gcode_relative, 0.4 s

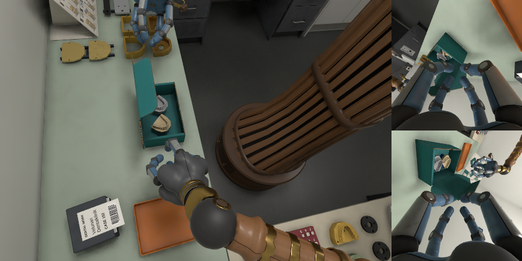R 709 -171 1061, 25 89 -37, 43 24 87, 30, tips 0 -25 179, 25 0 178, 0 25 179, -24 0 179. L 705 220 1006, 15 -66 -73, 4 75 -67, 30, tips 0 25 179, 24 0 178, 0 -25 179, -25 0 179. Base. Camera 743 397 1624, -19 -37 -91, -97 20 12

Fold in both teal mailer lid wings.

T1 G91 G1 X15.1 Y-12.5 Z-11.8 A-11.4 B-20.5 C16.7 S29.8
T2 G91 G1 X39.0 Y-5.4 Z17.0 A-2.1 B-19.0 C-18.8 S29.8
